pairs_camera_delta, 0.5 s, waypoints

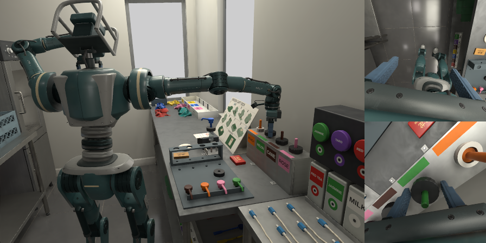R 439 54 1183, 4 96 28, 30 -28 91, 64. L -507 -246 1318, 5 96 28, 100 -2 -9, 110. Base. Camera 595, -5 -96 -28

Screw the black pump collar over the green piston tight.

R: grip=-15
